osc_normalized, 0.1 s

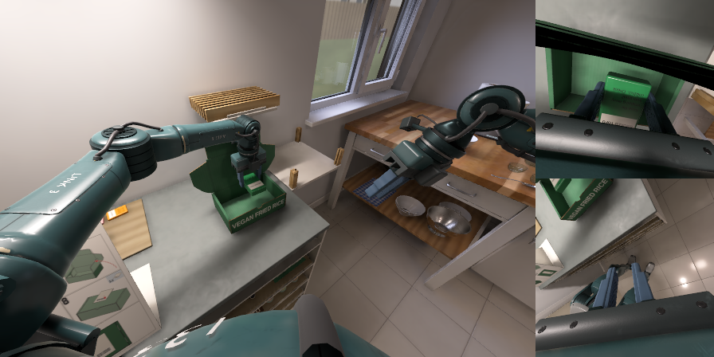R 453 -164 276, 1 41 -91, 46 -81 -36, 22. L 605 185 126, 3 4 -100, 71 -70 0, 58. Base. Head 12 40. Camera 113 17 561, 75 16 -64, 20 -98 0

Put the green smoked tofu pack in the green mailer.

[0.000, 0.000, 0.000, 0.000, 0.000, 0.000, 0.59, 0.033, -0.027, -0.138, 0.001, 0.000, 0.006, 0.06, 0.000, 0.000, 0.000, 0.000, 0.000]
